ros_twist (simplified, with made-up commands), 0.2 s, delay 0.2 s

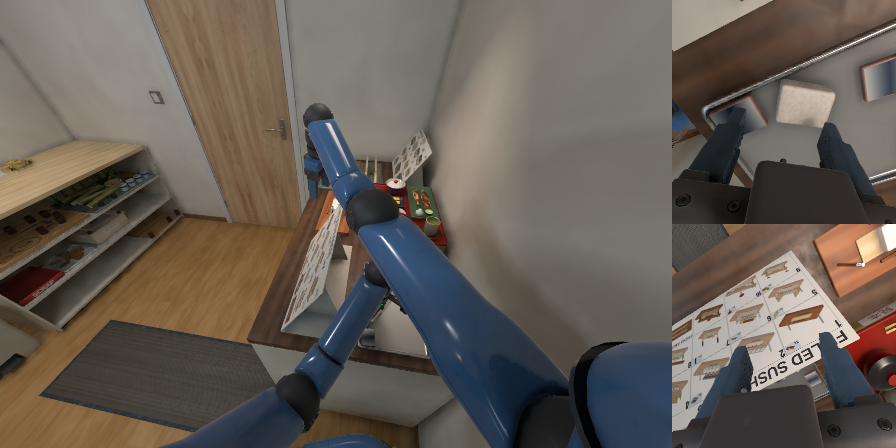R 756 -59 1173, 10 2 -99, 79 -60 7, 65. L 445 -184 886, 4 -4 -100, 61 -79 6, 70. Base. Head -9 41. Camera 114 -14 1569, 75 -12 -65, -15 -99 0

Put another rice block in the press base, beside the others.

right_twist: {linear: {x: 0.000, y: 0.000, z: 0.000}, angular: {x: 0.00, y: 0.00, z: 0.00}}
right_gripper: {position: 0.065}
left_twist: {linear: {x: 0.007, y: -0.005, z: -0.002}, angular: {x: 0.00, y: 0.00, z: 0.00}}
left_gripper: {position: 0.070}
cmd_vel: {linear: {x: 0.000, y: 0.000}, angular: {z: 0.00}}
head: {pan: 0.00, tilt: 0.00}
